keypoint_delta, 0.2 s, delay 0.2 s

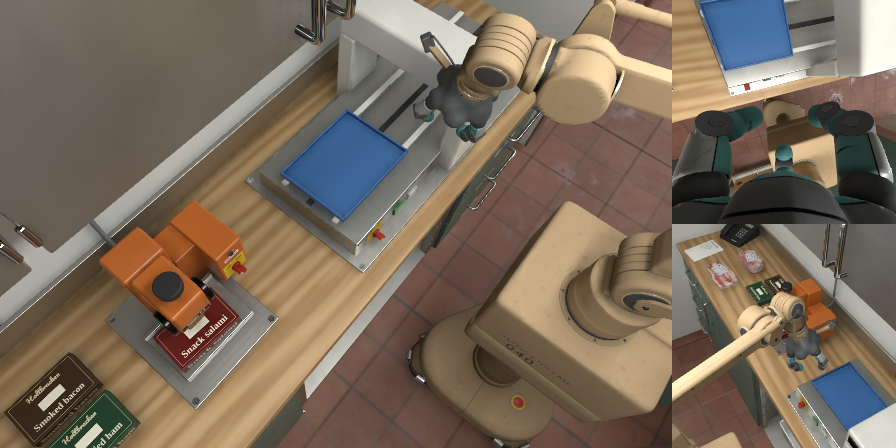R 218 668 553, -4 94 33, 99 -1 16, 55, tips 0 -36 120, 34 19 120, -34 19 120. Camera 1125, 3 89 45, 100 -3 0

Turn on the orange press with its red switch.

R466547459502493511460486535t500506500i492496499m508496500
